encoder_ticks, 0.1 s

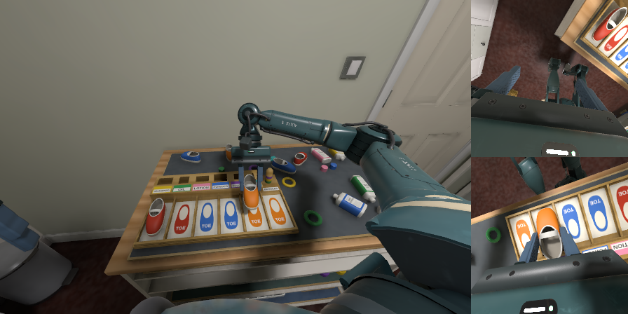R joints 81 51 -78 97 -67 105 -105, 391 -220 121, -44 19 -88, 41 91 -1, 41. L joints 119 62 -89 124 116 -104 66, 329 237 252, 0 0 -100, 0 -100 0, 110. Torso joints 337. Base. Camera 109 -37 471, 73 -35 -59, -43 -90 0
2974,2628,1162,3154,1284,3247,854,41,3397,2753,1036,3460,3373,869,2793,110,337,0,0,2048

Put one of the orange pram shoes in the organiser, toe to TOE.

2928,2643,1149,3169,1257,3230,787,34,3397,2753,1036,3460,3373,868,2793,110,337,0,0,2048
